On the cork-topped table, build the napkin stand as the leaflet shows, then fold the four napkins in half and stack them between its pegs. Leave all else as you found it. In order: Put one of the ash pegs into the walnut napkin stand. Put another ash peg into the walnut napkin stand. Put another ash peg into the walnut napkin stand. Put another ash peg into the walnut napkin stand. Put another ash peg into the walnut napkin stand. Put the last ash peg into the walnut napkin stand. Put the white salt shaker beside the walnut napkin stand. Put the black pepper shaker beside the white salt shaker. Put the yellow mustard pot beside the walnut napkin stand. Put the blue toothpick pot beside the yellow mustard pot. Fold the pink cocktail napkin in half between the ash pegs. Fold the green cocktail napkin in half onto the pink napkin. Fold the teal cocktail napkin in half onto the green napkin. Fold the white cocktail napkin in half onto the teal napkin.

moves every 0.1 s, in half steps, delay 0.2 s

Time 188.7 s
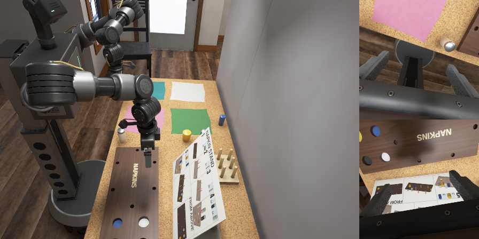C540 R481667393500600500487500599110e430575364 L430671501500600500513500401110e444581558

hold
E509499
E533497
E567495
E601492
E626490
E635489
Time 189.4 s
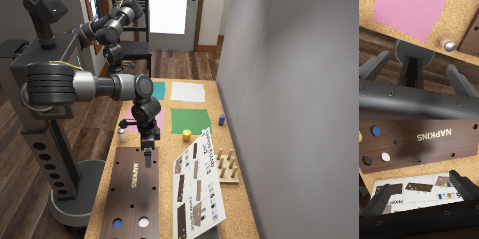C540 R481667393500600500487500599110e430575364 L430671501500600500513500401110e444581558

E630490
E608491
E574494
hold
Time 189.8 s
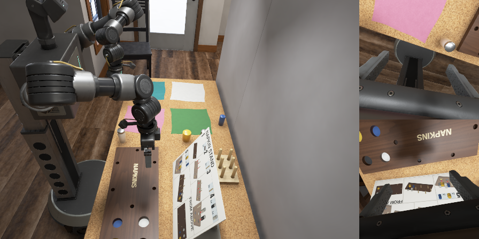C540 R481667393500600500487500599110e430575364 L430671501500600500513500401110e444581558

hold
hold
hold
hold
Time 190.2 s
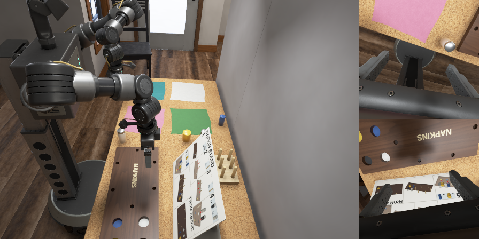C540 R481667393500600500487500599110e431575364 L430671501500600500513500401110e444581558

hold
L499500502
R500498500 L500500507500498500500
R503494499499498497500 L503500514500496500500
R507488497502498494500 L507500529500492500500
R509484494502496489500 L511502545500490500500
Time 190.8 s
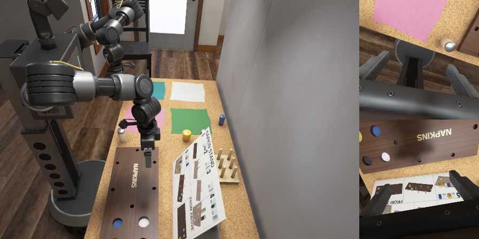C540 R482667393500600500486500599110e430575364 L431671502500600500514500401110e444581559

R513478492504496486500 L513502564500486500500
R515474491504496483500 L515504575500482500500
R515470491504494483500 L517504583500480500500e471488584
R517470489504494483500 L519504587500478500500e463482586
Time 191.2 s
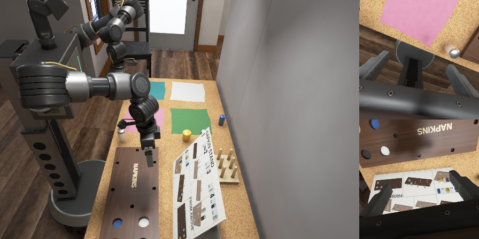C540 R484663391509600502484499599110e426575360 L433671512500600500523500403110e443583570

R517470489505494482500 L519502587500478500500e462490587
R518470488505494482500 L519500584500478500500e467508586
R517470489504494483500 L520502585500478500500e465514582
R519468489502494482500 L519502587500478500500e459512581
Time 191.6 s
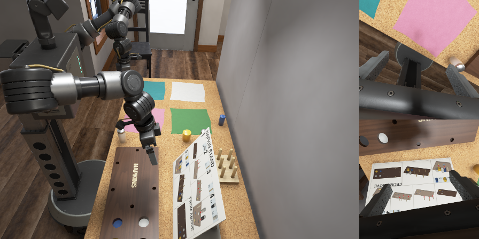C540 R487657389520598506480498598110e420576355 L437672529500600499537500407110e436582587

R518468490503494481500 L518504589503478499500e453500575
R518468490505494482500 L518502589503478499500e449496567
R517468489505494482500 L519502587501478498500e449504567
R518470488505494482500 L520502585500478500500e452514566
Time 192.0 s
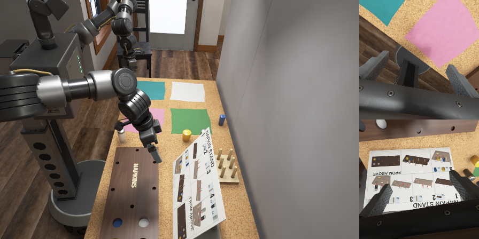C540 R491651387531595509475499597110e415577351 L441672545500600500550500413110e428583602

R518470490505494482500 L519504584500480500500e453512557
R518470490504496483500 L518504581502480501500e453500546
R514474493503496485500 L515502572500482500500e458500535
R510478492502496487500 L513500557501486498500e467502528
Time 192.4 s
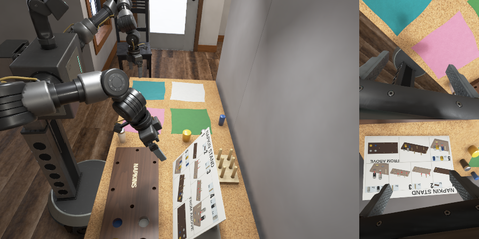C540 R494646385542590513472499596110e410580347 L445673561500600500561500421110e419585614

R509484494 L510500540501490498500e480506520
R505490496502498494500 L507500526e488504511
L503502514502496501500
L501502506
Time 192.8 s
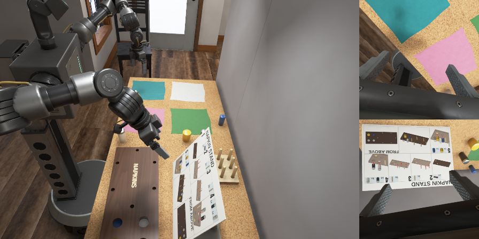C540 R496642384547587515470500595110e408582345 L447673570500600500567500426110e414585619

hold
hold
R499500502500498500500
R497502505500492500500
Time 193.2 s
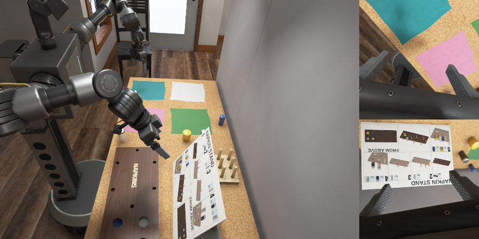C540 R496642384548586515470500595110e407582345 L447673571500600500568500427110e414585618

R490504508499486502500
R485506509499478502500
R480508513497470501500
R476510518498464499500
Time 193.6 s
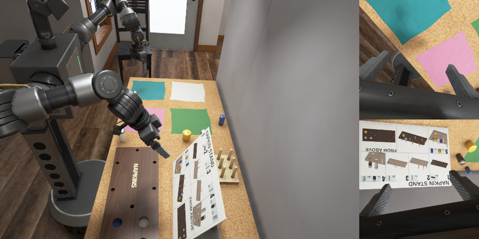C540 R494643385546587519462500592110e407583344 L447673571500600500568500426110e414585618

R472512520497460501500
R471512519499458502500
R471510519499458502500
R471510519499458502500
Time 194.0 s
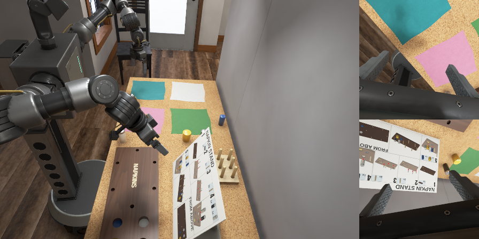C540 R490645388541587527442502582110e405586342 L447673571500600500568500426110e414585618

R471512519497458501500
R471512519497456501500
R469512518497456501500
R469512518499458502500
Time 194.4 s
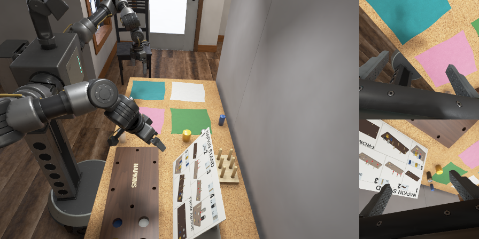C540 R484647392530588537420502559110e405587341 L447673571500600500568500426110e414585618

R469512518499458502500
R469512518499458502500
R469510518497458501500
R469510518497458501500
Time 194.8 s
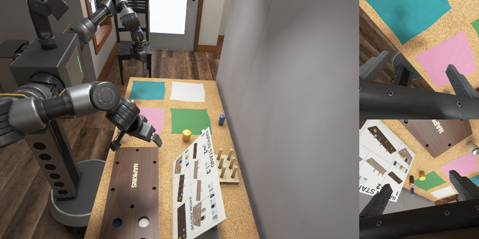C540 R479649395519588542407502538110e405587341 L447673571500600500568500426110e414585618

R467512517497456501500
R468512515499458502500
R468512515499458502500
R470510516499458502500
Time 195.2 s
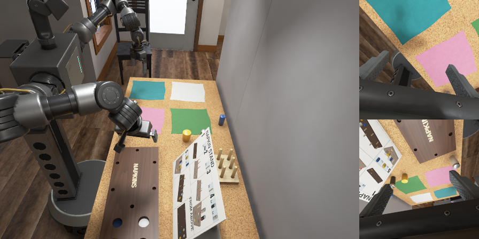C540 R472652399505589545400502506110e408584344 L447673571500600500568500426110e414585618

R468512515497456501500
R468510515497458501500
R470512513497458501500
R470512513499458502500
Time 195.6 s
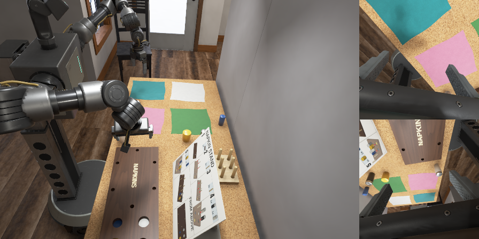C540 R466654402492590543402502478110e411580348 L447673571500600500568500426110e414585618

R470512513499458502500e522484522
R471510512499460502500
R476508511497466501500
R480506508498472499500
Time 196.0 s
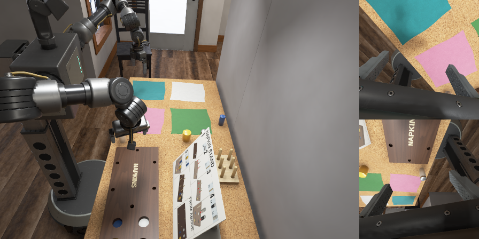C540 R461656404480590538412501452110e415576352 L447673571500600500568500426110e414585618

R486504507498480499500
R491504503500486500500
hold
hold
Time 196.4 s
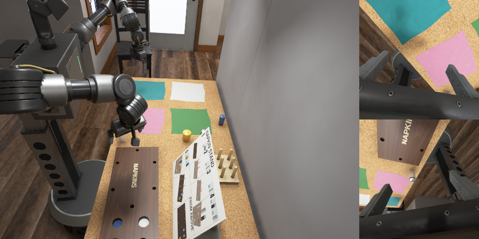C540 R458657406475591534420500440110e417574355 L447673571500600500568500426110e414585618

R500500500
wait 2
R500496500 L500498500
R500488500e500490500 L500490500e499490502
R500478500e501478498 L500476500e499478502
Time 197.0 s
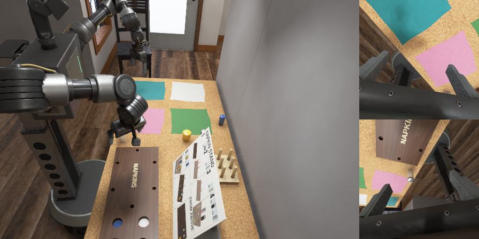C540 R457658406474591534421500439110e417574355 L447673571500600500568500426110e414585618

R500464500e503464499 L500464500e499464502
R497454501e500456500 L498454499e499456502
R500444500e496448502 L498444499e496448499
R500444500e496448502 L500444500e494448501
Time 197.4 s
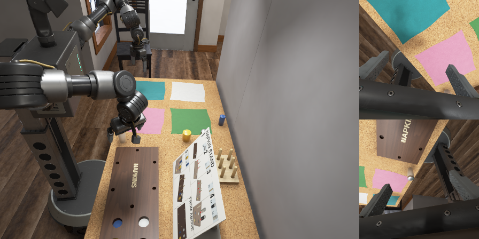C540 R458652406474591534421500439110e417568355 L447668571500600500568500427110e413579619

R500448500e499452502 L500448500e497450501
R497452501e500454500 L500454500e499454502
R500458500e501456498 L500456500e499456502
R500456500e500456500 L500456500e499454502
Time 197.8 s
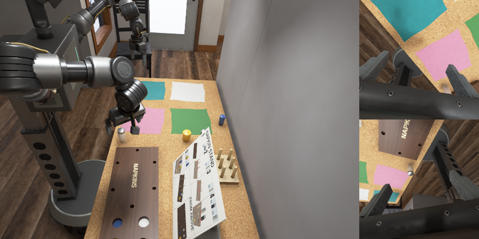C540 R458642406474591534421500439110e417558355 L447658571500600500568500427110e413570618

R500456500e502456501 L500456500e499456502
R500456500e500456500 L500456500e499456502
R500458500e501456498 L500458500e499458502
R500456500e500456500 L500456500e499456502
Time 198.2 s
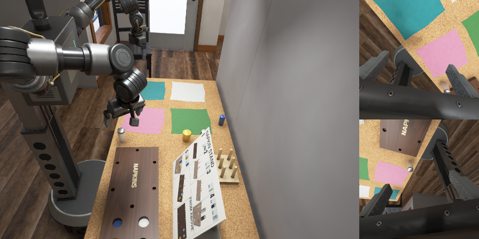C540 R458634406474591534421500439110e417550355 L447649571500600500568500426110e413561618

R500456500e500456500 L500458500e499456502
R498456499e500456500 L500456500e499456502
R498456499e501456498 L500456500e499456502
R500454500e500454500 L500452500e499454502
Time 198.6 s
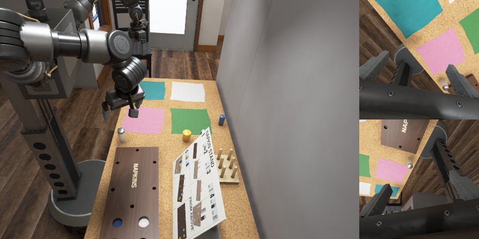C540 R458625406474591534421500439110e417542355 L447641571500600500568500427110e413553618

R500456500e503456499 L500456500e499454502
R499456502e502454501 L500456500e499454502
R499456502e500454500 L500456500e499454502
R500458500e503456499 L500458500e499456502
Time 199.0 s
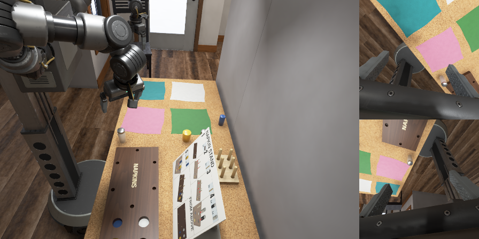C540 R458617406474591534421500439110e417533355 L447632571500600500568500427110e413544618

R500466500e505462496 L500466500e503460502
R500478500e505472496 L498478499e503472502
R500490500
hold
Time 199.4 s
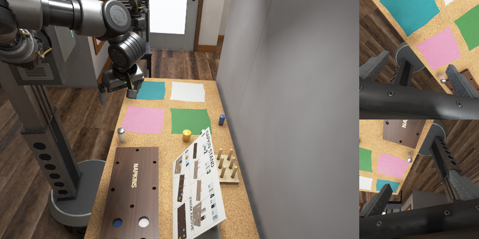C540 R457609406474591534421500439110e418526355 L447625571500600500568500426110e414537618

hold
hold
hold
hold
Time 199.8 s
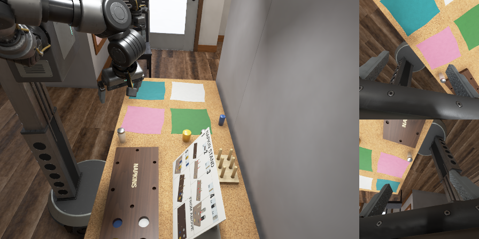C540 R458609406474591534421500439110e418525355 L447625571500600500568500426110e414536618

R499498497500502500500
R501500491500506500500
R501500484498510499500
R501500477497516501500
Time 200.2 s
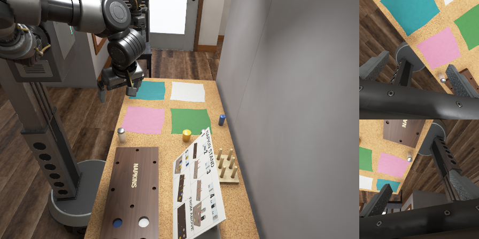C540 R458609405475591534420500440110e417525355 L447625571500600500568500426110e414536618

R501500469496522499500e474502485
R501502462496528499500e467502481
R500504457496532499500e462506477
R499506451497538501500e459514471
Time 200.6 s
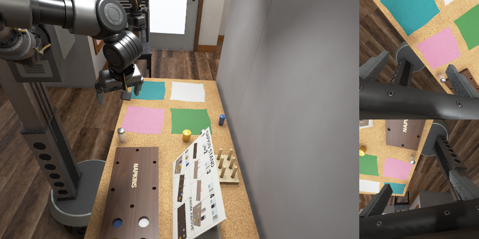C540 R458609401479591535414499449110e414526352 L447625571500600500568500426110e414536618

R499510447499542502500e454520468
R497512443499544502500e451524465
R495518442499548504500e451530465
R491524444501550506500e449536464
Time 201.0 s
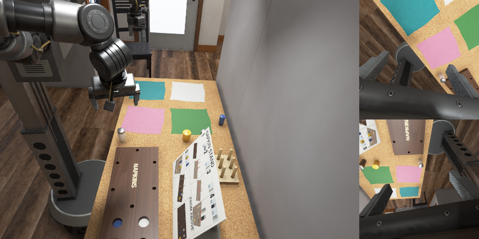C540 R458611390489592538403498476110e404530345 L447625571500600500568500426110e414536618

R490530446502554508500e448542463
R488536449503554509500e450552463
R488544453504556512500e457558464
R488552461507554514500
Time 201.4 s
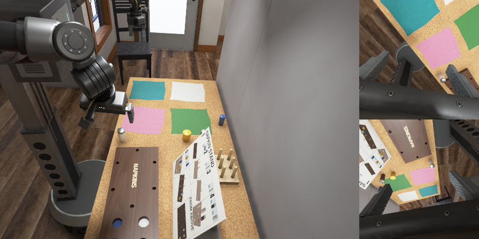C540 R456616380499591542401494511110e394538339 L447625571500600500568500426110e414536618

R488558471509554515500e469568470
R490564482510552518500e477574473
R493568493510550521500e489582476
R496570502511546524500e499582480
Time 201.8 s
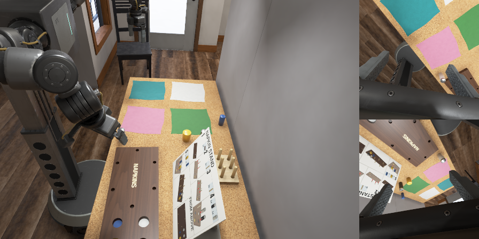C540 R454627373506588547412482545110e387551332 L447624571500600500568500426110e414536618

R501570513510544525500e508578484
R505572522507540526500e518576488
R508568532505538525500e527572496
R511566538504534527500e537570498
